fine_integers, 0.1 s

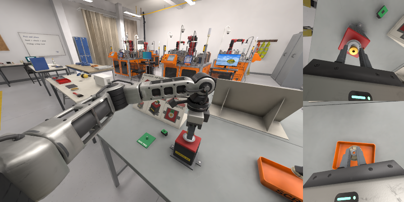R 537 -314 937, 65 10 -75, 15 -99 0, 18. L 465 56 992, 1 0 -100, 99 14 1, 35. Base. Camera 120 45 1301, 77 43 -47, 49 -87 0
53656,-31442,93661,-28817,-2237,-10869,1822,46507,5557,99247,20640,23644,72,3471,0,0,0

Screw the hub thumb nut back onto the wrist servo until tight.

53654,-31442,93666,-28816,-2238,-10870,0,46499,5553,99244,20673,23617,70,0,1,-2,-1
